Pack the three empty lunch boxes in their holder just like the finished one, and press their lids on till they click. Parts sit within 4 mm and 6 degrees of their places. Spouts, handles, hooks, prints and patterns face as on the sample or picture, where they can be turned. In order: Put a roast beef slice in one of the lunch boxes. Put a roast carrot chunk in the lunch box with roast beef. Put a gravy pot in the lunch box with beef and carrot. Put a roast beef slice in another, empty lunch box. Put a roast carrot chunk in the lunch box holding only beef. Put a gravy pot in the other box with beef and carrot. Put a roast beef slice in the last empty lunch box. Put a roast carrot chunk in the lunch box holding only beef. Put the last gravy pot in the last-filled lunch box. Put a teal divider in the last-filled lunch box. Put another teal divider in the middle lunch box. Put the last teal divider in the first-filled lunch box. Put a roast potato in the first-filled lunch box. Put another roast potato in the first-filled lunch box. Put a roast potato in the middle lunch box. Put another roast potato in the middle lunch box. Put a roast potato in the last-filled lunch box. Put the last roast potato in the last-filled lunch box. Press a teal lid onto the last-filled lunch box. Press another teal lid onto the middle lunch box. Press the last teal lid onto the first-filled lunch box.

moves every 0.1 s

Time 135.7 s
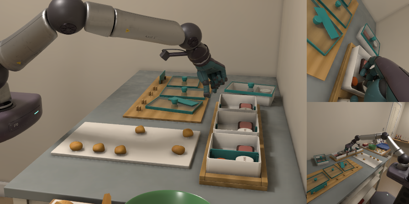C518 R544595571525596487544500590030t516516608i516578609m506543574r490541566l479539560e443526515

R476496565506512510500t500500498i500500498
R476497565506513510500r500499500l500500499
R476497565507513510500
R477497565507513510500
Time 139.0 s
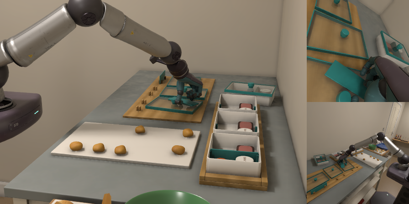C518 R529616616500600500569500572030t516516607i516578607m506544575r490540566l479539559e450525544

hold
Rt500502500
Rt500503500i500497500m500500498r500501499
Rt501506499i501494499m500500497r500500497l501500497
Rt501506499i501494499m500500497
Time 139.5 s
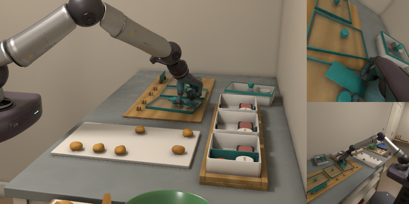C518 R529617616500600500569500572024t516520606i517574607m506544572r490540564l479539558e450525544

R498500499t501505499i501495499m500500497r500500497
Rt500504500i500496500m500500497r500500497l501500497
Rt500502500i500498500m500500497r500500497
Rm500500497r500500497
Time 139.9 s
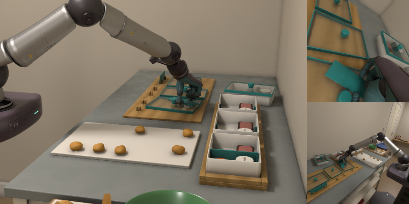C518 R528617616500600500569500572021t516522606i517572607m506544569r491540561l480539555e450525544

Rt500503499i500497500m500500497r500501498l500501499
hold
hold
R499497499
R499494499t501505499i501496499r499501499l500501500
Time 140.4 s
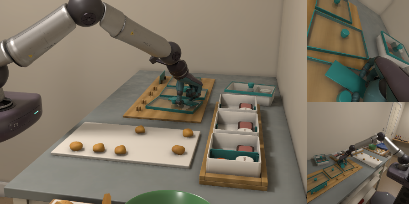C518 R528616616500600500569500572021t516522606i517572607m506544566r491541559l479540554e450525544

R499491499i501495499m500501499l500501499
R499489500t501506499i501494498m500501498r499501498
R499489500m500501498r500501498l500501498
R499489500m500500498r500501498
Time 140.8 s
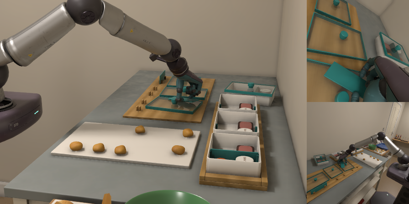C518 R528614616500600500569500572021t517522607i517572607m506545565r490542558l479541552e449524544

R499490499
R499491499
R499494499
R499496499
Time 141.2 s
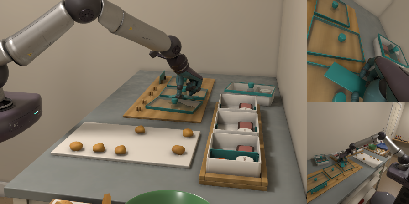C518 R528611616500600500569500572021t517522607i517572607m506544564r490542557l478542551e448522544

hold
hold
hold
R499489499
R499480499
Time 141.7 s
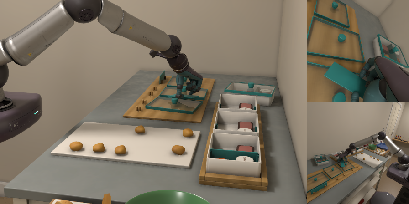C518 R528610616500600500569500572021t517522607i517572607m506544564r490542557l478542551e448522544

R499470499
R499467498
R501469494501503500500
R504473488501506500500
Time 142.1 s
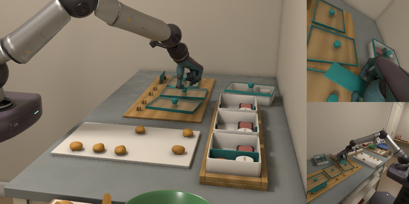C518 R529600615500600500569500572021t517522607i517572607m506544563r490542557l478542551e445518543

R507482481500510500500
R509490475500514500500
R510496471500516500500
R510498469500517500500
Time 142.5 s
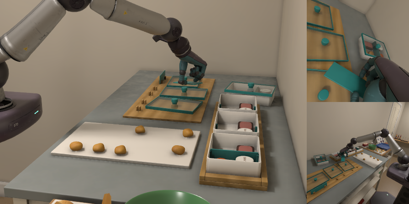C518 R531596609500600500577500563021t517522607i517572607m506544563r490542557l478542551e442514543

R511498469500517500500t499506498m500501499r500501499
R511499469499517500500
R511499469499516500500
R511499469500516500500
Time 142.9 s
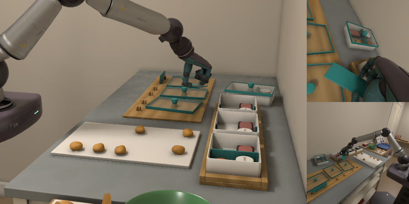C518 R536596598500600500589500545022t516522607i517572607m506545563r490543556l478542551e439511544

R511498469500517500500
R511498469500517500500
R511499469500517500500
R511499469500517499500
